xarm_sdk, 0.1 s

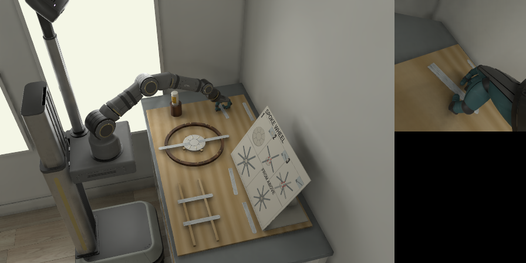R 668 198 11, 0 0 -100, 99 11 0, 15, tips 14 20 90, 14 58 91, 5 36 62. Base. Camera 199 -1287 1330, 16 71 -69, 97 -23 -2
arm.set_servo_cartesian([668.5, 197.7, 11.3, -179.9, 0.2, 96.0])
arm.set_gripper_position(158)
arm.move_thumb(13.9, 19.8, 90.4)
arm.move_index(14.1, 58.4, 91.4)
arm.move_middle(5.3, 36.3, 62.0)
base.move(0.0, 0.0, 0.0)

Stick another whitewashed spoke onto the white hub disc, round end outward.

arm.set_servo_cartesian([668.6, 198.6, 8.5, -180.0, 0.2, 96.2])
arm.move_thumb(14.4, 20.0, 90.4)
arm.move_index(14.6, 58.6, 91.4)
arm.move_middle(5.4, 36.8, 61.6)
